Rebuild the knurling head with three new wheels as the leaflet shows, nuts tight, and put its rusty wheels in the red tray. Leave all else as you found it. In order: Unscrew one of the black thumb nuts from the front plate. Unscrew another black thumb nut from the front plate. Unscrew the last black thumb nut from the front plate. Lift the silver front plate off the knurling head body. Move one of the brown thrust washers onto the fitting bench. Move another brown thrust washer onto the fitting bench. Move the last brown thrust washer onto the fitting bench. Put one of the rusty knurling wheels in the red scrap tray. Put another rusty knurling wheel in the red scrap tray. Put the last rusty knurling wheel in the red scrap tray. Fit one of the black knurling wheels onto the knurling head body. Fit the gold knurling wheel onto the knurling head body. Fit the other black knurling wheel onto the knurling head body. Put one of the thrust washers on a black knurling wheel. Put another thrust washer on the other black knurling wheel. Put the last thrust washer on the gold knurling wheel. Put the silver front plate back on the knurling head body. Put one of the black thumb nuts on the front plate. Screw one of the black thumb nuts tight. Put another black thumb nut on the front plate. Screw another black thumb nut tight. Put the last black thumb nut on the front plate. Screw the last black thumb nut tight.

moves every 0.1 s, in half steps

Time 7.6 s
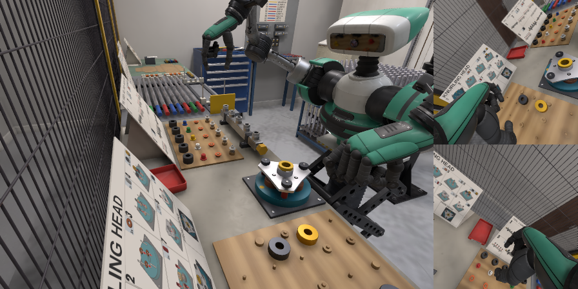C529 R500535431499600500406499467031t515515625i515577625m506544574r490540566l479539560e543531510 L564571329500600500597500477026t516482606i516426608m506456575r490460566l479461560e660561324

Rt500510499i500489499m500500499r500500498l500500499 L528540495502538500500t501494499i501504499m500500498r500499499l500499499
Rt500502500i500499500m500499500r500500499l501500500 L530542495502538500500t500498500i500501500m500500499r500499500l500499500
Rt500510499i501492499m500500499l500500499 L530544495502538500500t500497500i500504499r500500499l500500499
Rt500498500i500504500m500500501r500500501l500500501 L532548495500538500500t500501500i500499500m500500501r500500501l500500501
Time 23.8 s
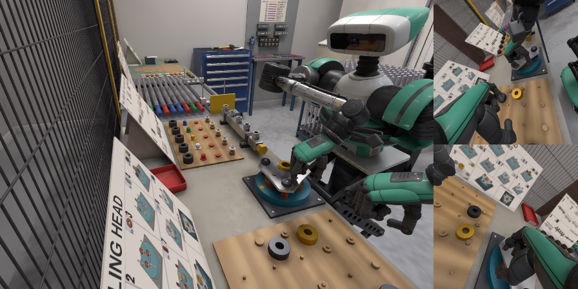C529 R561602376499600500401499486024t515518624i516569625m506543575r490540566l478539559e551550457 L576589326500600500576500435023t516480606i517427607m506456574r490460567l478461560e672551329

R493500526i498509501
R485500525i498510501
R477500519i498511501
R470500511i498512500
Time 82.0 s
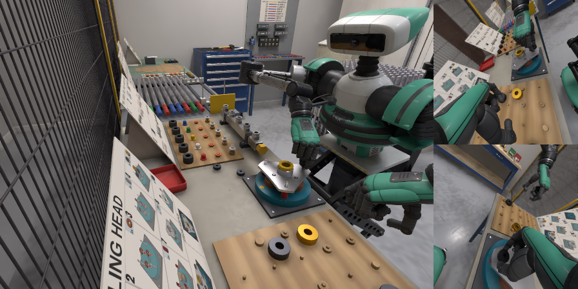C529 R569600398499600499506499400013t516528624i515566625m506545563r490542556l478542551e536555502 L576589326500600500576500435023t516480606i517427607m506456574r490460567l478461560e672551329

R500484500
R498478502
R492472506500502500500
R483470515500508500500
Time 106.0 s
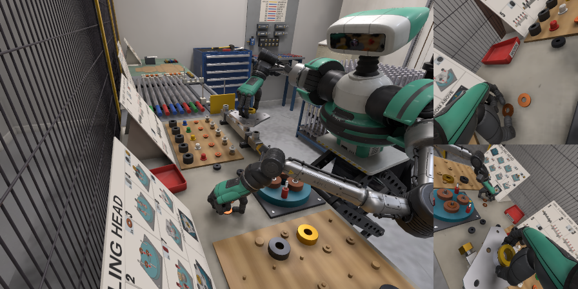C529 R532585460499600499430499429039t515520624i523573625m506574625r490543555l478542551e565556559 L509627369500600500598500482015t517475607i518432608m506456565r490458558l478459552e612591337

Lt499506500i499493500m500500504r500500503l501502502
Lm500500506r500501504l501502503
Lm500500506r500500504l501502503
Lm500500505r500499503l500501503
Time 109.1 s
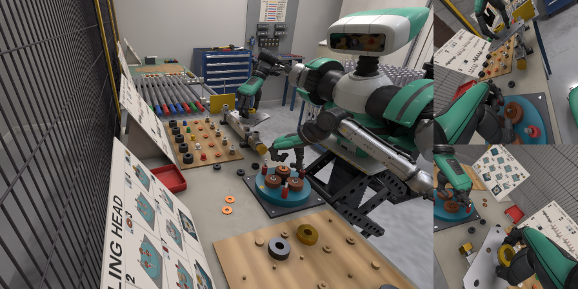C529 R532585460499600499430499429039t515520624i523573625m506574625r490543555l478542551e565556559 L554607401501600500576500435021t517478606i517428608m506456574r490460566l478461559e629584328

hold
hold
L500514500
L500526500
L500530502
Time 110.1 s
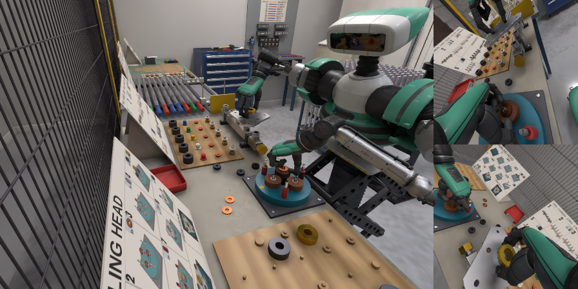C529 R532585460499600499430499429039t515520624i523573625m506574625r490543555l478542551e565556559 L554613401501600500576500435021t517478606i517428607m506456574r490460566l478461559e630586328

Ri498481495m501483495 Lt501492500i501508501
L502502500500500500500t500494500i500501500
Lt500498499i500502499m500500499r500500499l501500499
Lt500498499i500502499m500500497r500500497l501500497
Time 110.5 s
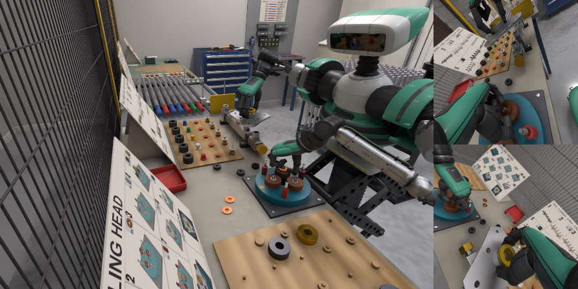C529 R532585460499600499430499429039t515520624i524573625m508574625r490543555l478542551e565556559 L554613401501600501576500435014t517473606i517431607m506456574r490460566l479461559e631586328

Rt503533490m499484495
L500500500m500500497r500500497l500500497
Rt503532490i497482495 Lt501497500i501503500m500500497r500500497
Lm500500497r500500497l500499498
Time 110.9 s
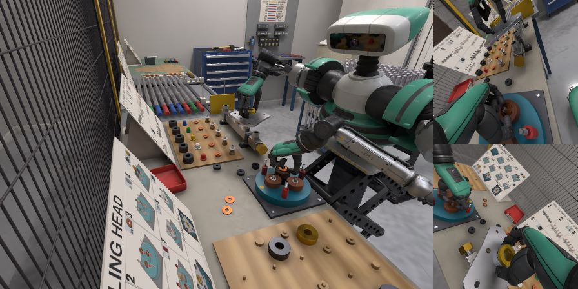C529 R532585460499600499430499429039t514519624i524573625m507574625r490543555l478542551e565556559 L554613401501600500576500435014t517473606i517433607m506456570r490460562l479461555e631586328

Lm500500497r500500497l501499498
Rt504532490 L502498500
L502492500t500496499i500503499m500500497r500499498l500499498
L500486500
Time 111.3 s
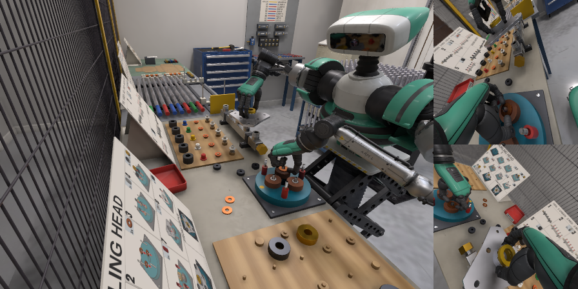C529 R532585460499600499430499429039t515519624i523573625m507574625r490543555l478542551e565556559 L554613401501600500576500435013t517473606i518433607m506456566r491460559l479459553e631586328

L500482500t500497499m500499498r499499499
L500480500t500498499i500502500m500500501r499499500l500500501
L502478500m500500502r500499501
L498474498l500501502
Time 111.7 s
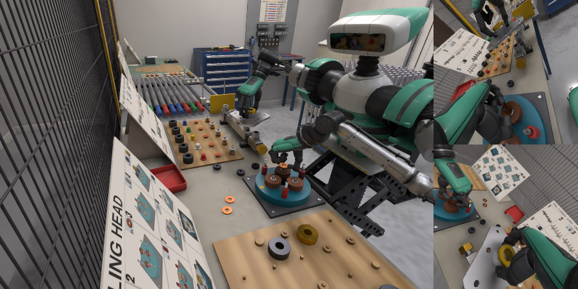C529 R532585460499600499430499429039t515519624i523573625m507574625r490543555l478542551e565556559 L554609401501600500576500435013t517472606i517433608m506456566r490459558l478459553e629585328

L492466492500498500500i500503499m500500502r500500502
L475466475500494500500
L452472454500490500500
L433484437500486500500
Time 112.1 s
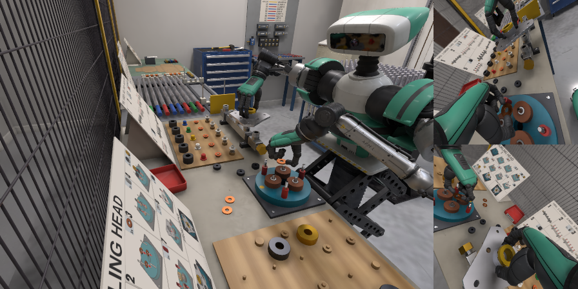C529 R532585460499600499430499429039t515519624i523573625m507574625r490543555l478542551e565556559 L549603396501600501578500438013t517473606i517433608m506456568r490459560l478460554e627583328

L420490426500480500500
L414494420500476500500
L412496418498476502500
L414498420498474502500t501497499
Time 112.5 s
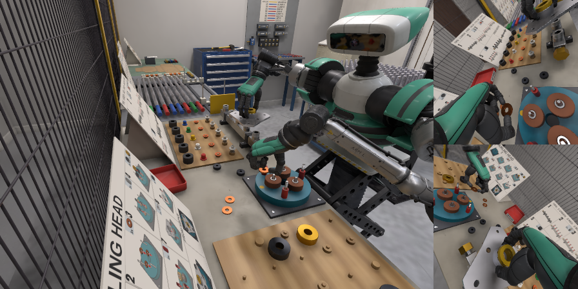C529 R532585460499600499430499429039t515519624i523573625m507574625r490543555l478542551e565556559 L532602381501600501587499450013t517473606i517433608m506456568r490459560l478460555e621583330

L414498420498472502500t501496499i501504499m500500499r500500499e463490512
L414506420500472502500l501500499e461492514
L416520422498474502500i501504498m500500498r500499498l501499498e463496516
L429548433498476502500m500500498
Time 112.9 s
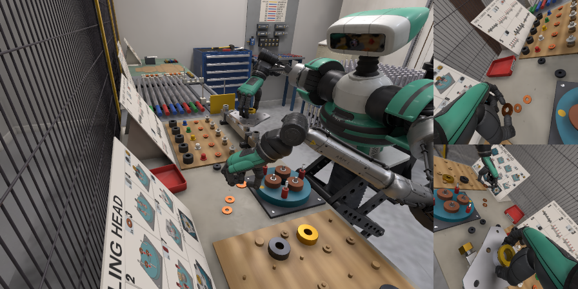C529 R532585460499600499430499429039t515519624i523573625m507574625r490543555l478542551e565557559 L515604365501600501594499467013t518473607i518433608m506456567r490458559l479459554e613582333

L448576450498478502500r500499498
L467592470500480502500
L483588485498484502500
L494570494498490502500
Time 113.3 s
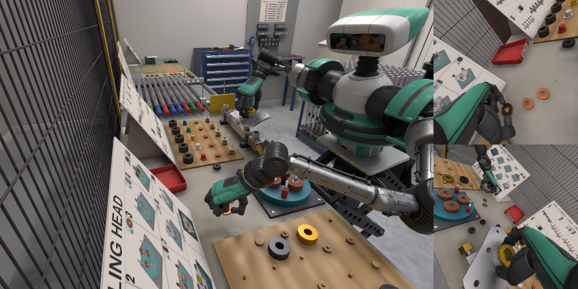C529 R532585460499600499430499429039t515519624i523573625m507574625r490543555l478542551e565557559 L507620358501600501598499480013t518473607i518433608m506456565r490458558l479459552e611587336

L500550500
L500532500t500498499i500502499
Lt500500499i500501500
Lt500501500i500499500
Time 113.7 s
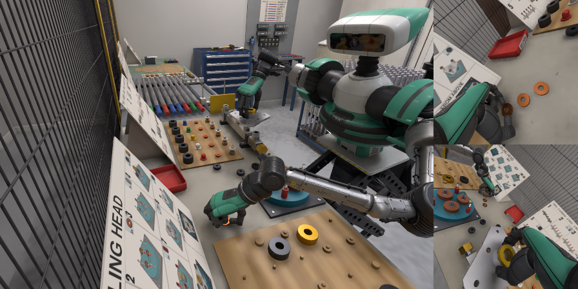C529 R532585460499600499430499429039t515519624i523573625m507574625r490543555l478542551e565557559 L507627358501600500598499481013t518473606i517433608m506456565r490458558l479459552e612590337

Lt500502500i500498500
Lt500503501i500497500r500500501
Lt499507501i499494500m500501504r500500503l500500502
Lt499505500m500500506r500500504l500500503
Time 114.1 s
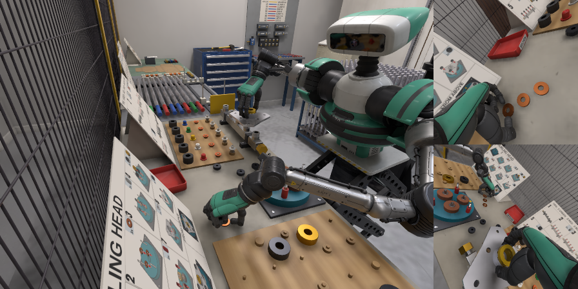C529 R532585460499600499430499429039t515519624i523573625m507574625r490543555l478542551e565557559 L507627358501600500598499481019t517477607i517430608m506456566r490458559l479459553e612590337

Lm500500506r499500504l500501503
Lm500500505r500502504l500500503
Lr500502504l500500502
Lm500500502l500500502
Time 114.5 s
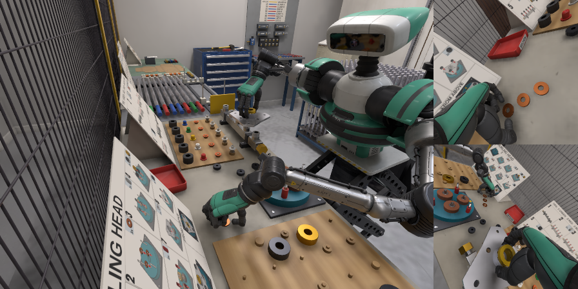C529 R532585460499600499430499429039t515519624i523573625m507574625r490543555l478542551e565557559 L507627358501600500598499481023t517480607i516427608m506457573r490460564l478459557e612590337

Lr500500502
Ll500501501
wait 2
L502488502l501501501
L502474502
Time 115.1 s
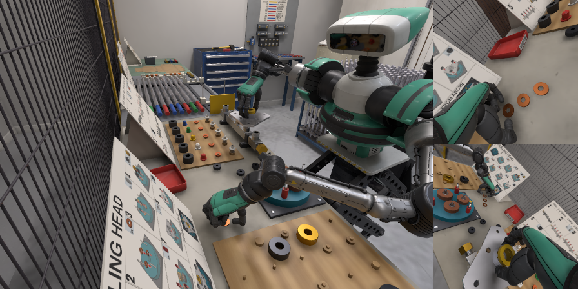C529 R532585460499600499430499429039t515519624i523573625m507574625r490543555l478542551e565557559 L507626358501600500598499481023t517480607i516427608m506457574r490460566l479461559e612589336

Rt504533490m499484495 L502456500
L502446500
L500444500
L500452500
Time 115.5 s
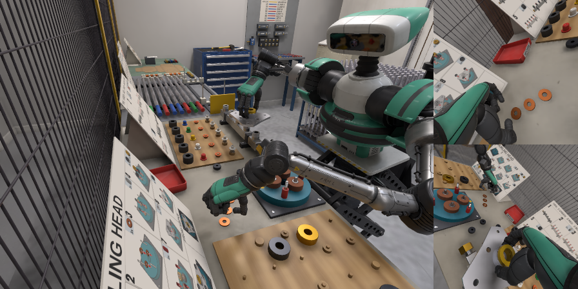C529 R532585460499600499430499429039t516519624i523573625m506574625r490543555l478542551e565557559 L507617358501600500598499481023t517480607i516427608m506457574r490460566l479461559e611586336

L500470500
hold
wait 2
Lt500501501i500498502
Lt501505508i499492510
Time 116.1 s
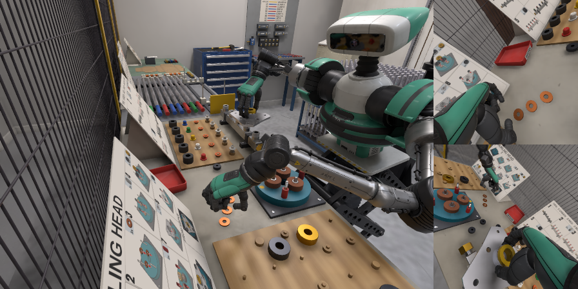C529 R532585460499600499430499429039t516519624i523573625m506574625r490543555l478542551e565557559 L507614358501600500598499481024t517480607i516426608m506457574r490460566l479461559e610585336

Lt502515515i498481516
Lt501525515i499476513
Lt498526507i500482505
Li501489500
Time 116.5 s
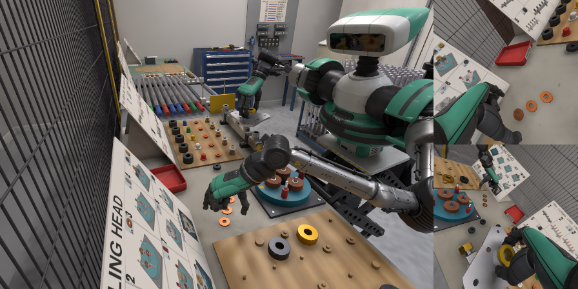C529 R532585460499600499430499429039t516519624i523573625m506574625r490543555l478542551e565557559 L507614358501600500598499481062t518505624i515399625m506457574r490460566l479461559e610585336

Lt498507499
Lt499502500
hold
hold
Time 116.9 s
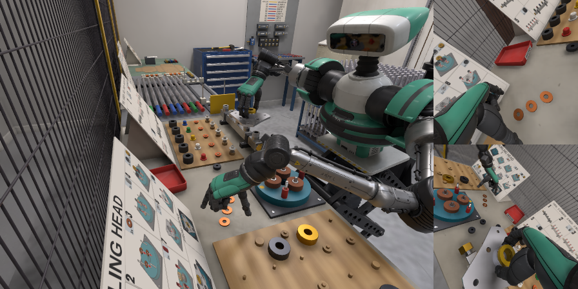C529 R532585460499600499430499429039t516519624i523573625m506574625r490543555l478542551e565557559 L507614358501600500598499481072t515512623i515395624m506457574r490460566l479461559e610585336

Rt502533490i499483496
L502494500t500495501i500509501
L502478500t500490501i500515501
L504456504t500486501i500516501
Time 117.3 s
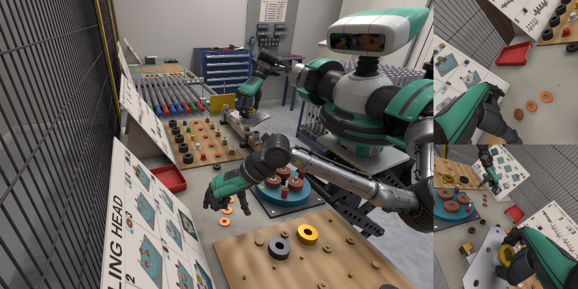C529 R532585460499600499430499429039t516519624i524573625m506574625r490543555l478542551e565557559 L507613358501600500598499481066t515510624i515401625m506457574r490460566l479461559e610585336

L511438512500504500500i500507501e496472492
Rt502532490 L525432523500510500500i500506500
L550444544500516500500t500498498
L569464563500520500500t500498498
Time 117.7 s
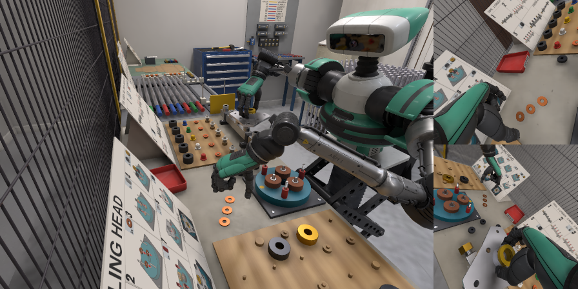C529 R532585460499600499430499429039t515519624i524573625m507574625r490543555l478542551e565557559 L512600362500600500597500475045t515496625i515415625m506457574r490460566l479461559e611580334

L581486572500524498500t500501500i500503500
L584496574500526498500t500495500i500507500m500500498r500500498l500500499
L584502576502528498500t500496500i499500500m500500501r500501500l500500501
L582502576502530498500m500500501r500500501l500500501
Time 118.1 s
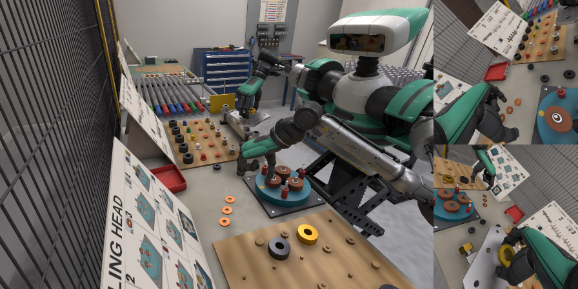C529 R532585460499600499430499429039t515519624i524573625m507574625r490543555l478542551e565557559 L526598375500600499592500462041t515494625i515420625m506456573r490460565l479461559e619581330

L584502578502530498500t500498500i500496500m500500501r500500501
L584502576500528498500
L582502576500526498500
L577508570500522498500e520498493
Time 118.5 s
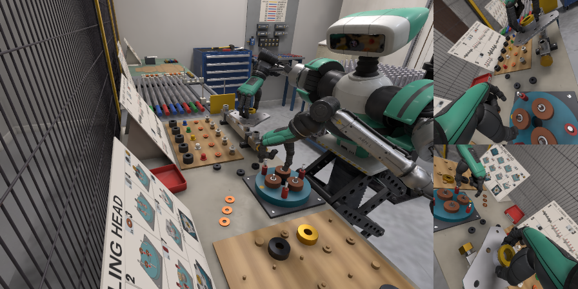C529 R532585460499600499430499429039t515519624i524573625m507574625r490543555l478542551e565557559 L544598392500600499582500443040t515491624i515416625m506457574r490460566l479461560e624582329

L565516561502518498500
L550524544502512498500
Rt504531491 L527530527
L510528510
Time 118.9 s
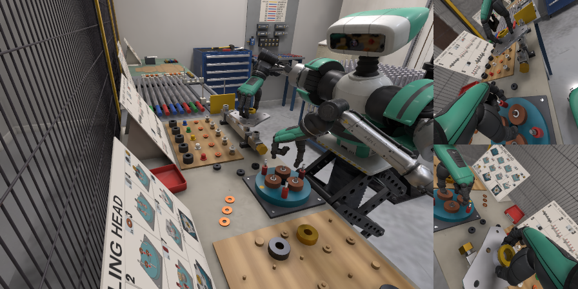C529 R532585460499600499430499429039t515519624i524573625m507574625r490543555l478542551e565557559 L554602401501600500576499436040t515491624i515416625m506457574r490460566l479461560e627583328

L502518502500502500500
hold
hold
L500514500
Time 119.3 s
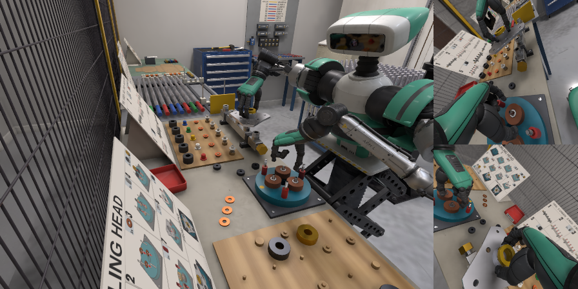C529 R532585460499600499430499429039t516519624i524573625m507574625r490543555l478542551e565557559 L555605401501600500576499435040t515491624i515416625m506457574r490460566l479461560e628584328

L500532500
Rt502532490 L500538500
L500530502
L502518502
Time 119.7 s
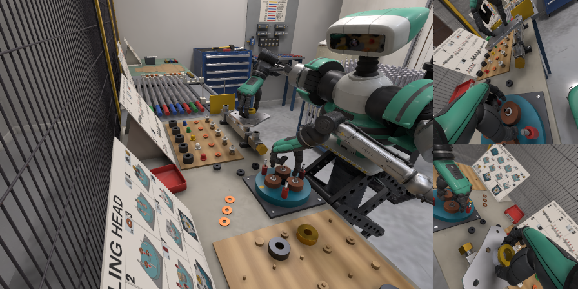C529 R532585460499600499430499429039t516519624i524573625m507574625r490543555l478542551e565557559 L554611401501600500576499435040t515491624i515416625m506457574r490460566l479461560e629586328

L502506500500502502500
Rt503533489
L500498500t500498500i500503500
Lt500492500i500509500
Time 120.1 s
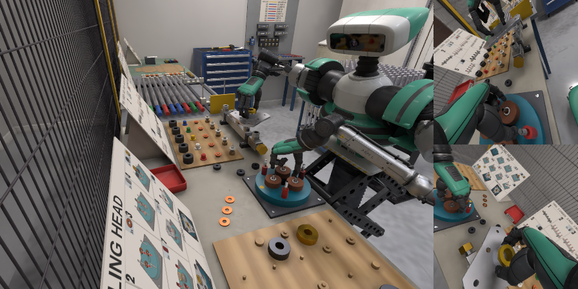C529 R532585460499600499430499429039t516519624i524573625m507574625r490543555l478542551e565557559 L555612402500600500575500434039t515490624i515416625m506457574r490460566l479461560e630586328

Lt500489500i500512500
Lt499500500i500501500l500500499
Lt500496499i501505499m500500499r500500499
Lt501488498i502513498m500500497r500500497l501500497
Lt502481497i502519497
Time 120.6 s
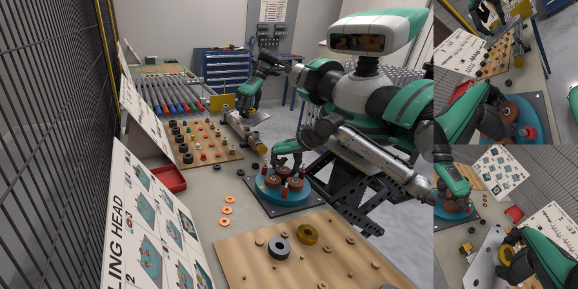C529 R532585460499600499430499429039t516519624i524573625m507574625r490543555l478542551e565557559 L554612402500600500575500434029t515484624i516424625m506456572r490460564l479461558e630586328

Lt501483497m500500497r500500497l501500497
Lt501480496i501520496m500500497r500500497l501500497
Lt501479496i501520496m500500497r500500497
Lm500500497r500500497l500500498
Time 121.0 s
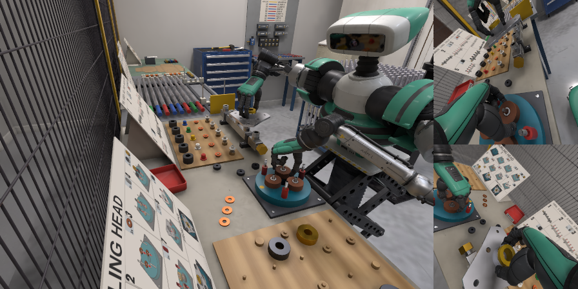C529 R532585460499600499430499429039t516519624i524573625m507574625r490543555l478542551e565557559 L554612402500600500575500434028t515483624i515424625m506456569r490460561l479461555e630586328

Lm500500497r500500497l500500498
L500496500
L500490500m500500497r500499498l500499498
L500480500
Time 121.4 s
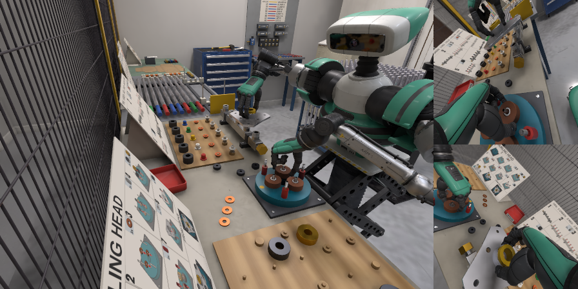C529 R532585460499600499430499429039t516519624i524573625m507574625r490543555l478542551e565557559 L554611402500600500575500434028t515483624i514424625m506456565r491460558l479460552e630586328

L502470500
L502464500m500499498r499499499l500499499
L502460500
L496456500500498500500
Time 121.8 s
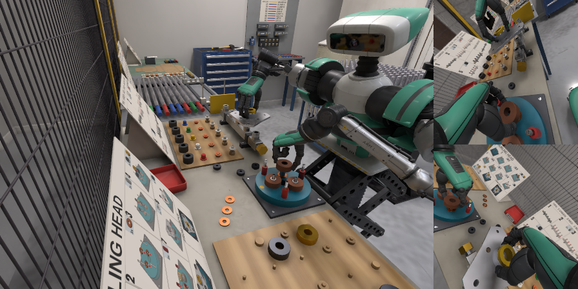C529 R532585460499600499430499429039t516519624i524573625m507574625r490543555l478542551e565557559 L554604402500600500575500434028t515483624i514424625m506455563r490459557l478459551e628584328

L486452501500496500500t500480496i503521495r500499499l500499499
L462456500500490498500
L432466499500484500500
L406480500500478500500
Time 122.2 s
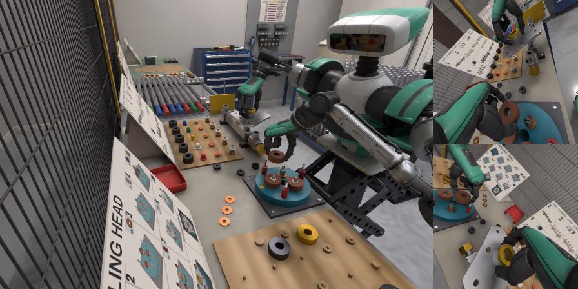C529 R532585460499600499430499429039t516519624i524573625m507574625r490543555l478542551e565557559 L547597401501600500579500439028t515483624i515425625m506455563r490458556l478458551e619583331

L392488499500472500500
L386492499500466502500
L386494499500464502500
L386496499500464502500e432482545
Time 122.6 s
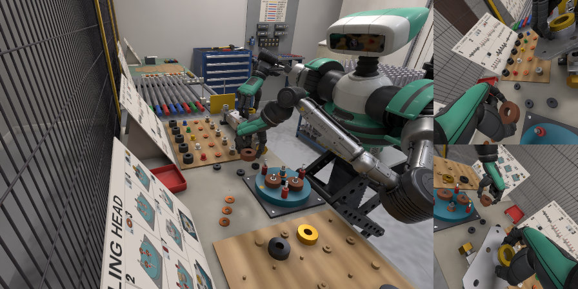C529 R532585460499600499430499429039t516519624i524573625m507574625r490543555l478542551e565557559 L522596402502600501592498460028t515483624i515425625m506455563r490458556l478458551e603582339

L386494499500466502500
L394494499498472504500
L408496500498478504500
L428494499498484504500
